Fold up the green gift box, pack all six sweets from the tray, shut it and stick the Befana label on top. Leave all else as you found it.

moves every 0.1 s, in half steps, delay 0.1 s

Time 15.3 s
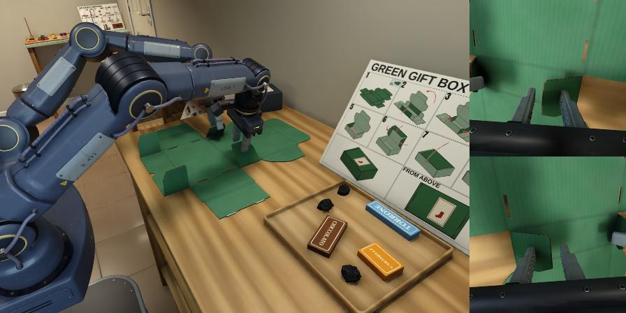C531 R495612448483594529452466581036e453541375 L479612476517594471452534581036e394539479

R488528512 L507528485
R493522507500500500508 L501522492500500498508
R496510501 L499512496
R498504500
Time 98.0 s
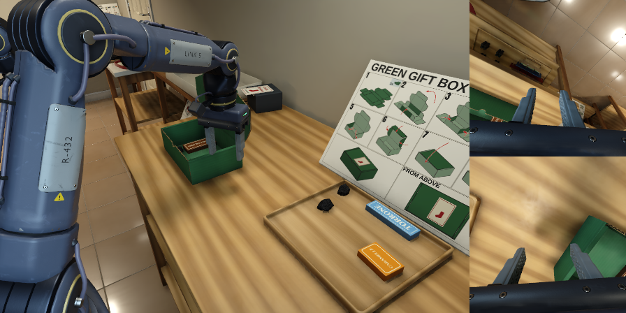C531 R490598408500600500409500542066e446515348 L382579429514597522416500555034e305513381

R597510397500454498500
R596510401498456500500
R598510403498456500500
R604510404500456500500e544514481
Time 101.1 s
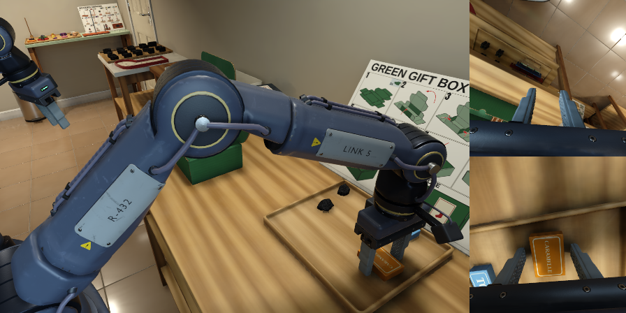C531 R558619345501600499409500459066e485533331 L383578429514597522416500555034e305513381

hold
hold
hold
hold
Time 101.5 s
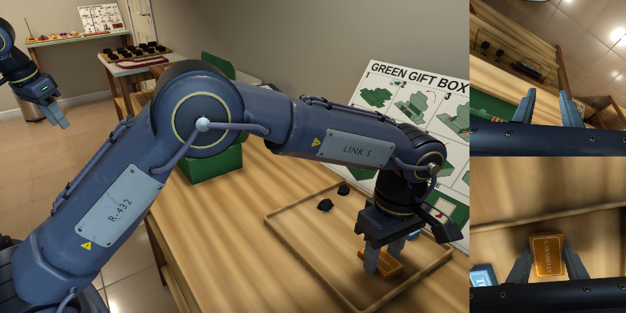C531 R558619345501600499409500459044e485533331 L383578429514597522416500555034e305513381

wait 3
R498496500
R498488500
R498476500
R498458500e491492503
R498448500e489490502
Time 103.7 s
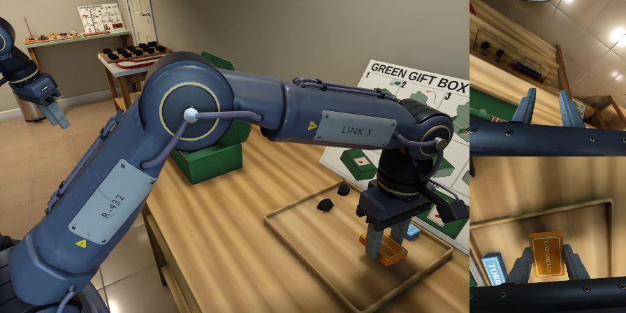C531 R554607350501600500406501466044e478527332 L383578429514597522416500555034e305513381

R407478606502542498500
R401490601502546500500
R398492598502550500500e440472528
R397492592504554501500e440474528
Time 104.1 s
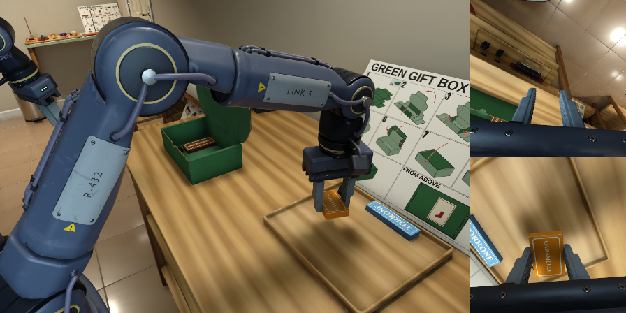C531 R537603370502600501400502492044e469521336 L383579429514597522416500555034e305513381

R393490593504556499500e438476528
R393486591504558499500e440482528
R391484593504558501500e440488532
R397482592504558501500
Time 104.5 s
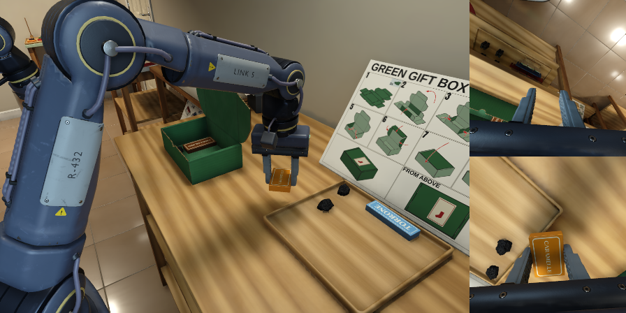C531 R515602390504600502405503532044e456516342 L383579429514597522416500555034e305513381

R401482593502556500500
R404480597502552500500
R409480604504550499500
R422486612504546499500
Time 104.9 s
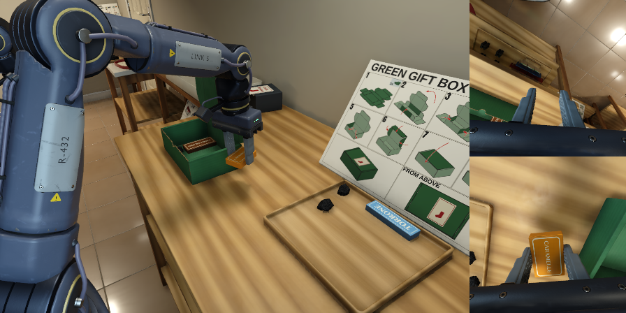C531 R491597413505600502429502570044e440517354 L382579429514597522416500555034e305513381

R433500616504540501500
R455540606502528500500
R478578583502518500500
R492596545502510500500e496554556
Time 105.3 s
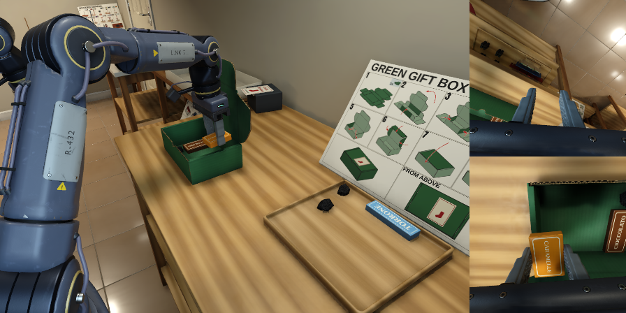C531 R479602437507600502449502586044e436529371 L382579429514597522416500555034e305513381

R499596516e496538536
R502568498
R503538496
R503514496
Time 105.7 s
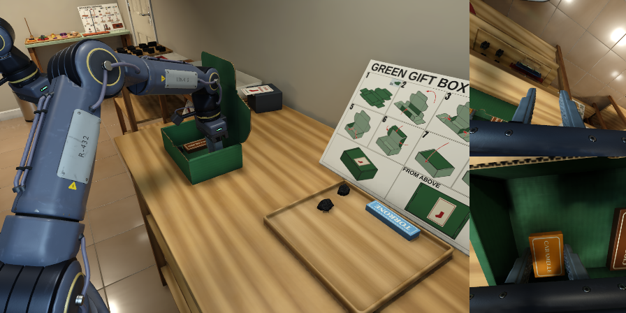C531 R479619441507600503452501587044e435534377 L382579429514597522416500555034e304513381

R501506496500500500514
R501506496500500500511
hold
hold
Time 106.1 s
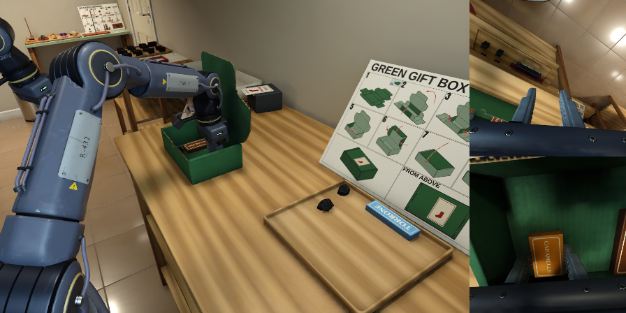C531 R479620441506600503451500587047e436534377 L382579429514597522416500555034e305513381

hold
hold
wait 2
R502494498
R500464498
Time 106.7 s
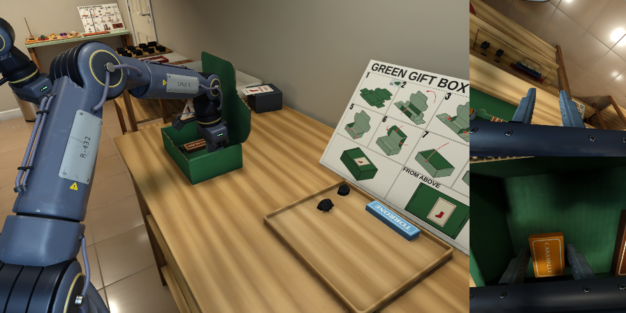C531 R479620441506600503451500587055e436534377 L382579429514597522416500555034e305513381

R501428496500500498485
R500396478
R504386454500500500500
R517410416500498502500
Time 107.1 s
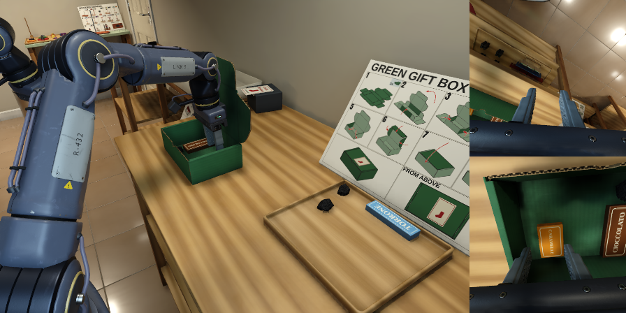C531 R479601436507600503451501587040e435526369 L382579429514597522416500555034e304513381

R531450388498494502500
R552486375497492504500e518450422
R567508380497490504500
R585522393497490504500
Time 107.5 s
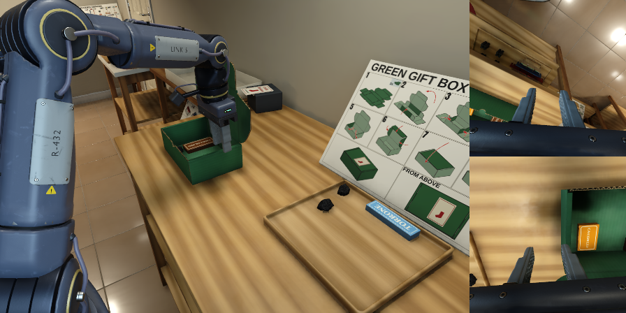C531 R489596412505600503447500585040e439515352 L382578429514597522416500555034e305513381

R600526404498490502500
R611528420496490501500
R619524433495488503500
R627522449497490504500
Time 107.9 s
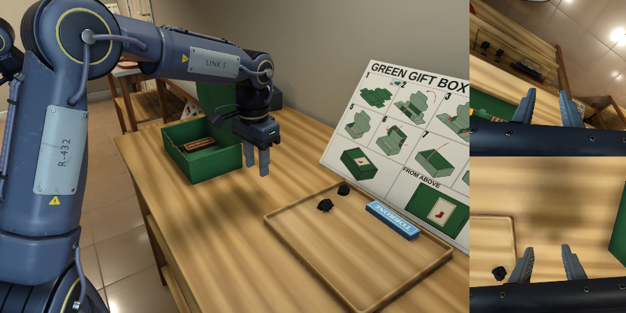C531 R512601395502600501440501580040e452517349 L382579429514597522416500555034e305513381

R631520458500492502500e581554526
R630514462500492502500
R620510462498494500500
R575504474500496500500
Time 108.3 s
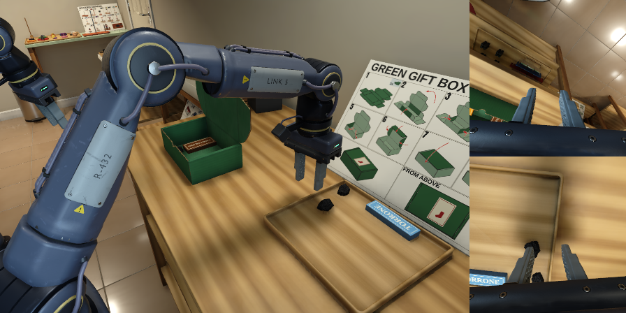C531 R539605386500600499436500576040e470530353 L383579429514597522416500555034e304513381

hold
R500496500500500498500
hold
R498506500500500498503
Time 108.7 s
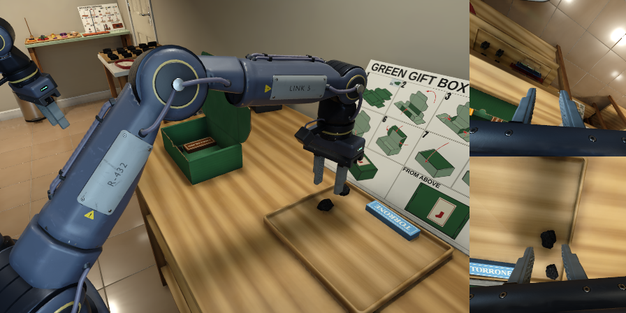C531 R543605385500600499435501576040e473532353 L382578429514597522416500555034e304513381

R498544500
R498578500
R498568500
R498536500
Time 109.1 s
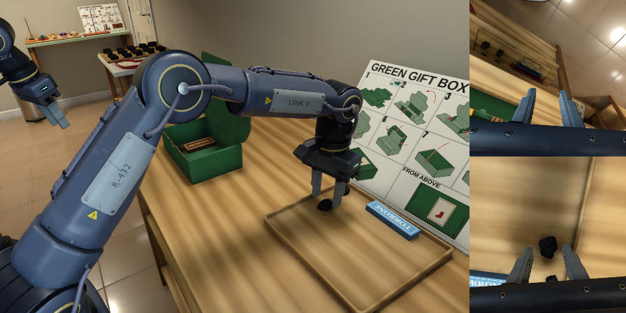C531 R543617385500600499435501576043e474535355 L383579429514597522416500555034e305513381

R498512500
hold
hold
R498500498500502500472
hold
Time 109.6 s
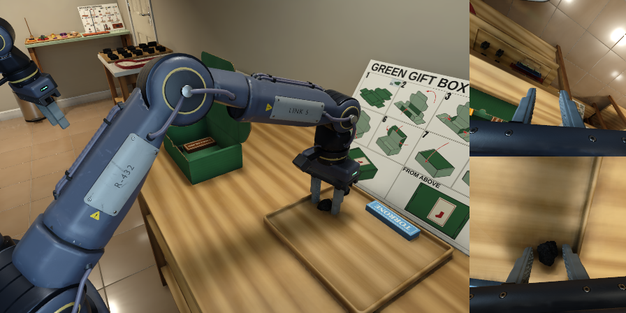C531 R543619385501600500435501576043e475535355 L383578429514597522416500555034e304513381

hold
hold
hold
hold
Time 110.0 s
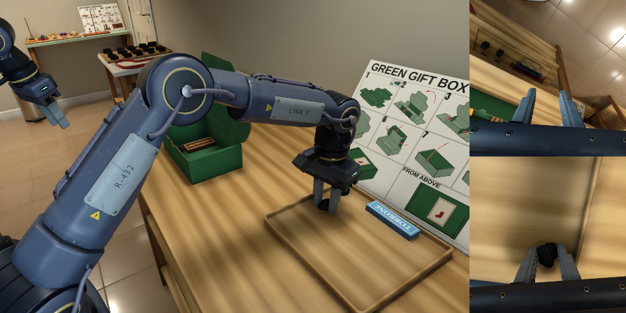C531 R543619385501600500436501576029e475536355 L383578429514597522416500555034e305513381

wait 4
R498492500
R498482500
R498468500
R498452500
R500454498
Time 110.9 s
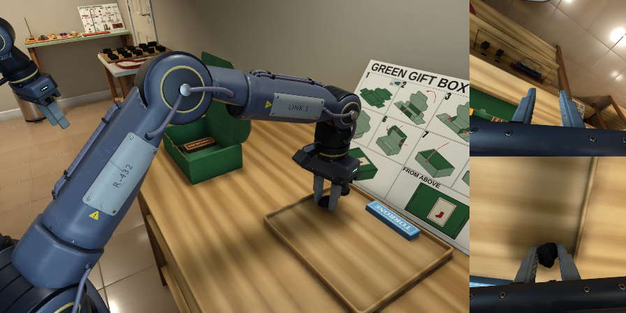C531 R543616385501600500436501576029e474534354 L383579429514597522416500555034e305513381

R498474498
hold
hold
hold
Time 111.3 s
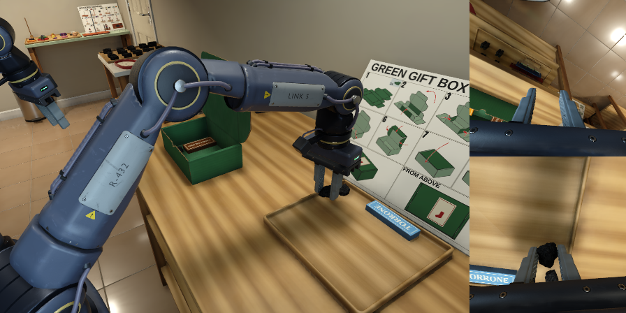C531 R543610385501600500436501576029e473533353 L383579429514597522416500555034e305513381

R454472510
R405446524500504500500e426438491
R372448535500506498500e409430486
R366474536500508500500e415446485
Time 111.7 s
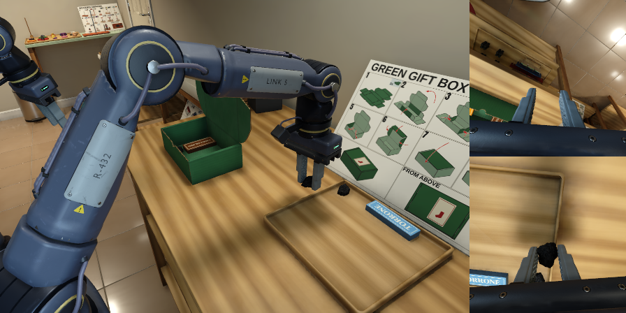C531 R526603390501600500437501578029e461523351 L382578429514597522416500555034e305513381

R367486544500508502500
R371484553500508502500
R373478563500508502500
R382470571500510500500
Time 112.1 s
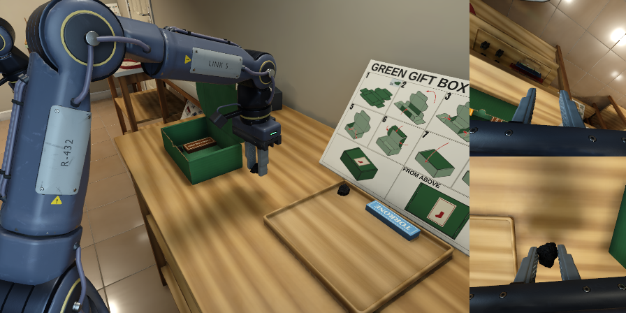C531 R499599401501600500442501582029e445515349 L382579429514597522416500555034e305513381

R387468580500510500500
R392470583500508502500e446506533
R394484585502508502500e446514543
R396506584502508500500
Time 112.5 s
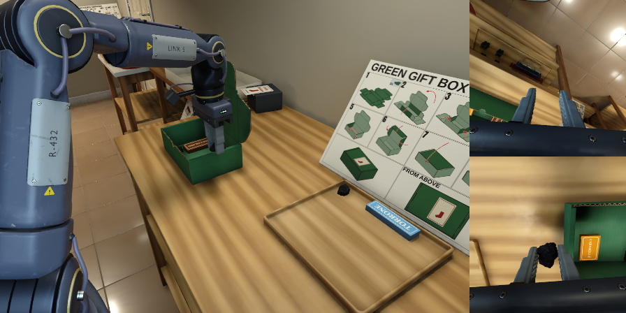C531 R476594419501600500448501586029e433516356 L382578429514597522416500555034e305513381

R417552567500506500500
R443592547500506500500
R471606525
R490600508
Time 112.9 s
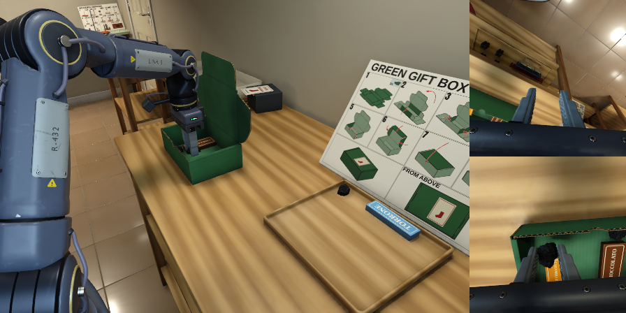C531 R462610431501600499452502588029e427523366 L382579429514597522416500555034e305513381

R500568498
R503538496
R501516496
R501506496502500500514
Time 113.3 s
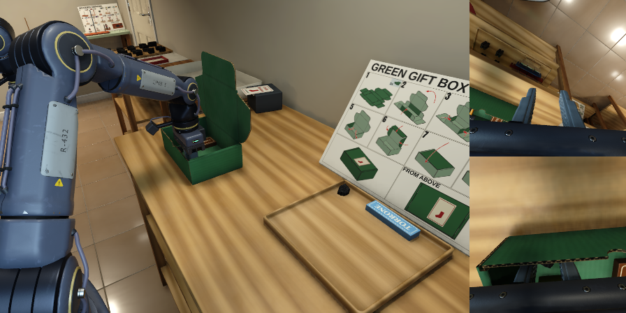C531 R462620431501600500452501588029e428526370 L382579429514597522416500555034e305513381

R500502498500500500511
hold
hold
hold
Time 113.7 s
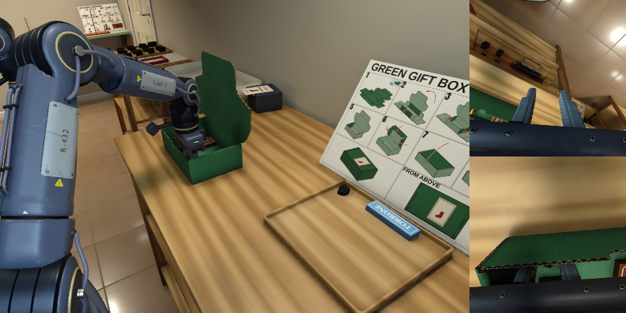C531 R462621431501600500452501588039e428526370 L382579429514597522416500555034e305513381

hold
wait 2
R500494498
R500464498
R501428496502498500497
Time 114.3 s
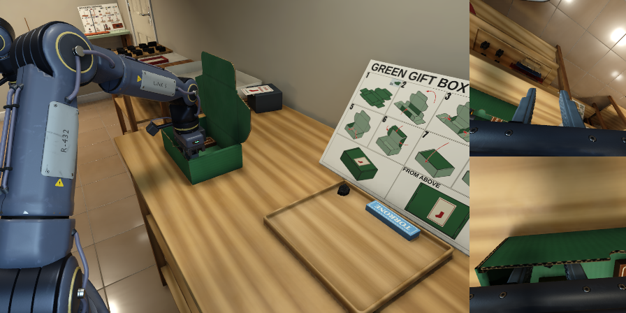C531 R462618431501600500452501588040e428525369 L382579429514597522416500555034e305513381

R510396490502492498500
R523384482505484497500e506466452
R556412459505478497500e521468449
R586448438505474497500
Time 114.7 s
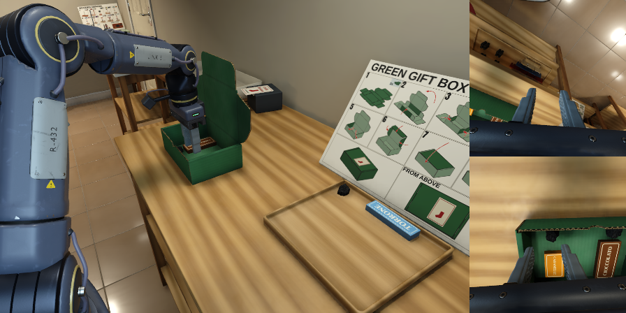C531 R468597427503600503443499582037e430518358 L382579429514597522416500555034e305513381

R606486427505472495500
R612508428507468493500
R615520435507466493500
R620520439507466493500
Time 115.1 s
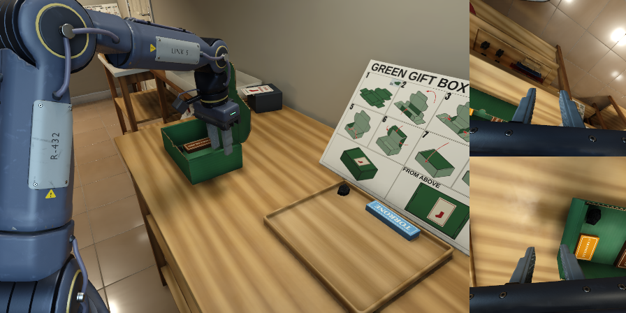C531 R488596414505600508428498569037e439514350 L382579429514597522416500555034e305513381

R622518450507466493500
R629516457507466493500e567522497
R631516468507466493500e572534508
R632518476507468493500e579544512
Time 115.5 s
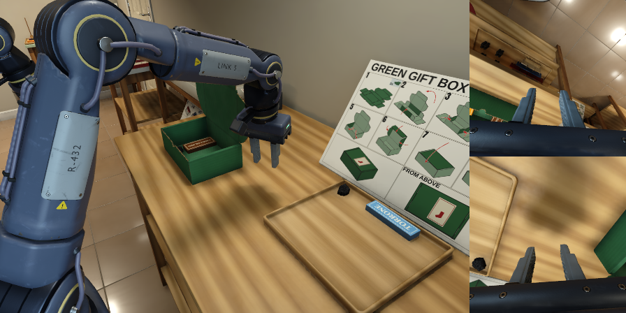C531 R518601403506599515411499546037e457519346 L382579429514597522416500555034e305513381

R633516480507470493500e585554515
R633514482507474495500
R632510478505480495500
R622508474505486497500
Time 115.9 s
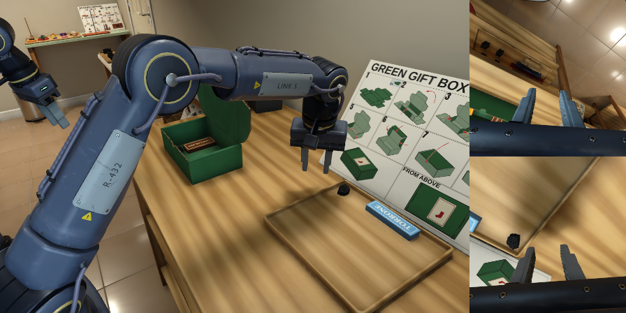C531 R547604399506598520404500528037e476532349 L383579429514597522416500555034e304513381

R574502482502492498500
R526500492
hold
hold
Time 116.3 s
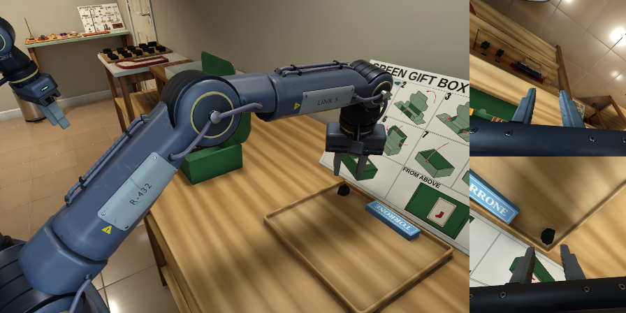C531 R557605396506598521403500525037e483540349 L383578429514597522416500555034e304513381

hold
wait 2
R498496502
hold
hold
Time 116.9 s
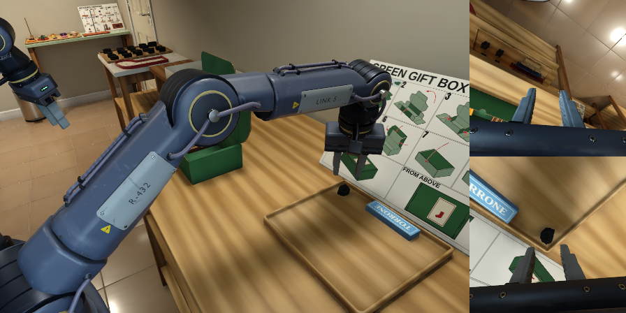C531 R557604397506597521403501525037e483540349 L383578429514597522416500555034e305513381

hold
R502544498502504500500
R504584499502506500500
R502578498
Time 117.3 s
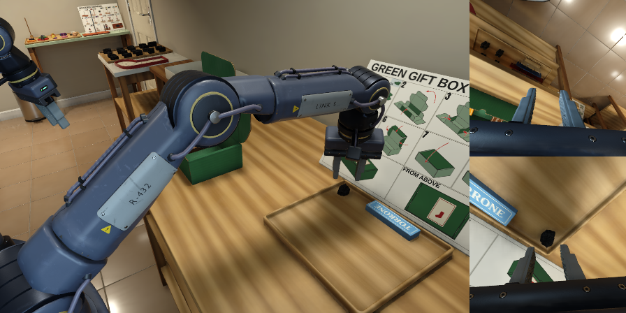C531 R557613397506597522404500527037e484542350 L383579429514597522416500555034e305513381

R500540498500502500500
R498512498
R498502498
hold
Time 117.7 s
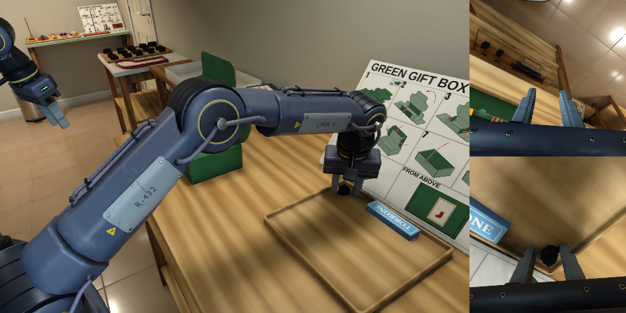C531 R557619397506597522404500528037e485543350 L383578429514597522416500555034e304513381

R498498498500500500479
hold
R498498500
hold
hold
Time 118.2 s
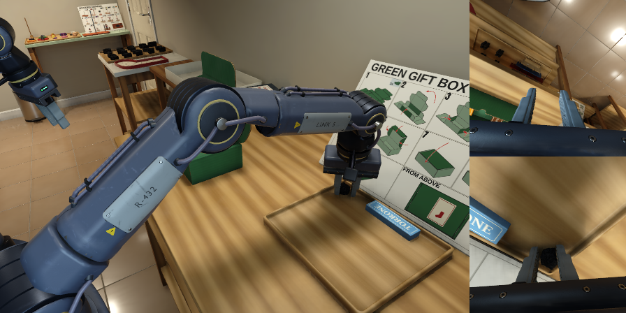C531 R557619397506597522404500528024e485543350 L383578429514597522416500555034e305513381

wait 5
R498496498
R498488498
R498478500
R500460500
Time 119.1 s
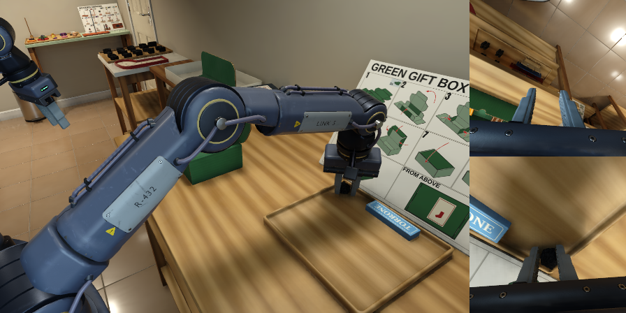C531 R557617396506597522404500528024e485543350 L383578429514597522416500555034e305513381

R500448498
R498462498
hold
R498498500
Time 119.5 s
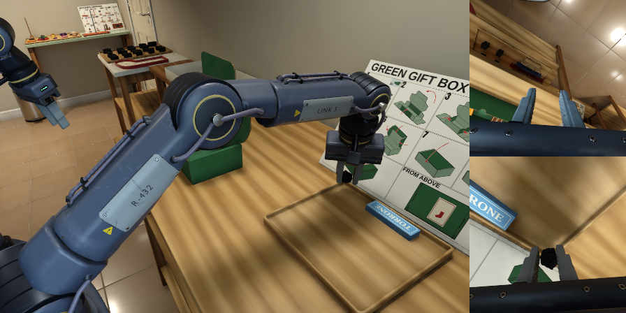C531 R557610396506597522404500528024e484541349 L383578429514597522416500555034e305513381

hold
R490494500
R455476504500506500500
R413458507498510502500e432426496
R383462510495516503500
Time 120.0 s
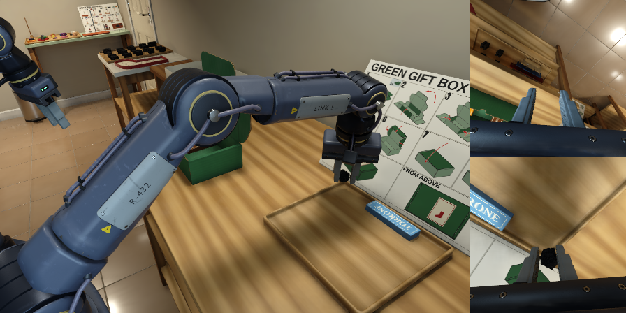C531 R551607397507597522405500531024e477533348 L383578429514597522416500555034e305513381

R372480512495520503500
R370492514495522505500
R373492517493524507500
R374490525493526507500
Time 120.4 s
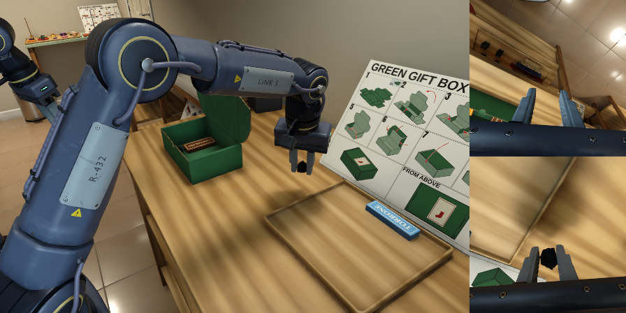C531 R525603400507598517410498545024e459519346 L382579429514597522416500555034e305513381

R377486534493526505500
R381480544493528507500e432484517
R383474553493530507500e434492527
R392472561493528507500e441500535
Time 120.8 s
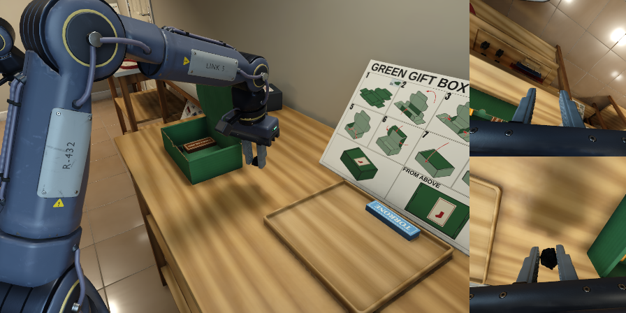C531 R499600409506599511422498562024e445515348 L382579429514597522416500555034e305513381

R393472565493528507500
R396476571493528505500
R398480576495526505500
R402496576495524505500
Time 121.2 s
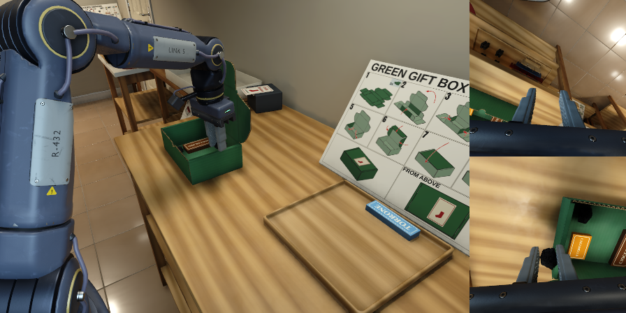C531 R477594424504600505436499577024e433517357 L382579429514597522416500555034e305513381

R406516575495522505500
R422554564497520506500
R448586542497516504500
R474598520500510502500e483538542
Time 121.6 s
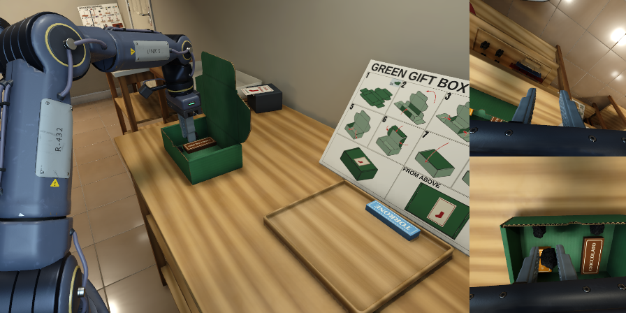C531 R459602438501600501449500586024e427526370 L382579429514597522416500555034e305513381

R491588507e491530531
R500558498e499518518
R503534496
R503514496
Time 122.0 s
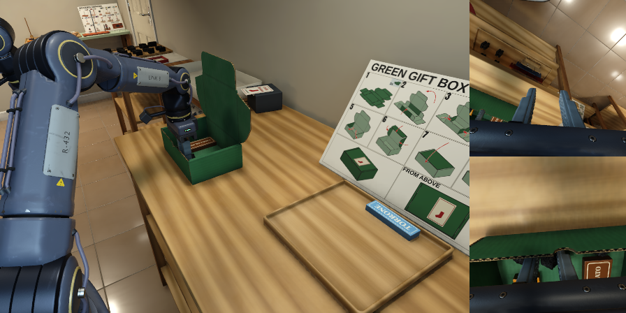C531 R456618440501600500451500587024e426530374 L382579429514597522416500555034e304513381

R500506498500500500514
R502506498500500500511
hold
hold
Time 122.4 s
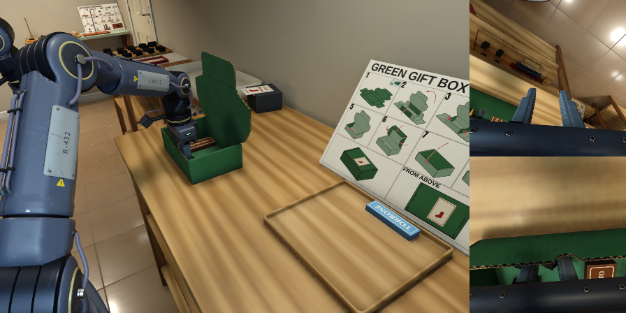C531 R456619440501600501451500587031e426530374 L382579429514597522416500555034e305513381

hold
hold
R500492498
R500462498
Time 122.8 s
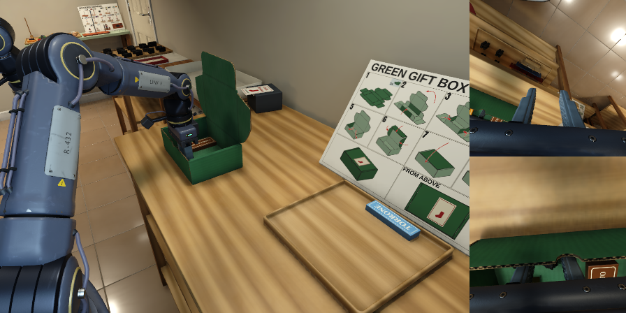C531 R457619440501600501451500587035e426530374 L382579429514597522416500555034e305513381

R503430494500502500517
R521410473500508498500
R544406447499518496500
R564426424499528494500
